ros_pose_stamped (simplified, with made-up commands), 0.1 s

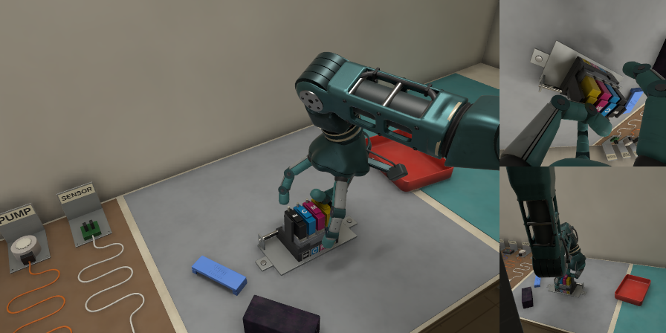R 315 179 57, -9 26 -96, -34 90 28, 93, tips 0 26 102, 60 35 153, -59 34 153. Base. Camera -177 354 541, 80 -10 -59, -17 -98 -7
pose: {position: {x: 0.3152, y: 0.1789, z: 0.0572}, orientation: {x: 0.177, y: -0.974, z: -0.140, w: 0.022}}
gripper: {position: 0.0926}
thumb: {thumb_x: 0.0000, thumb_y: 0.0257, thumb_z: 0.1024}
index: {index_x: 0.0602, index_y: 0.0348, index_z: 0.1532}
middle: {middle_x: -0.0594, middle_y: 0.0343, middle_z: 0.1530}
base: {forward: 0.0000, left: 0.0000, turn_left: 0.000}

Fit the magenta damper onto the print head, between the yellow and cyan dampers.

pose: {position: {x: 0.3153, y: 0.1774, z: 0.0592}, orientation: {x: 0.176, y: -0.974, z: -0.140, w: 0.024}}
gripper: {position: 0.0864}
thumb: {thumb_x: 0.0000, thumb_y: 0.0161, thumb_z: 0.1049}
index: {index_x: 0.0609, index_y: 0.0350, index_z: 0.1534}
middle: {middle_x: -0.0600, middle_y: 0.0345, middle_z: 0.1531}
base: {forward: 0.0000, left: 0.0000, turn_left: -0.001}
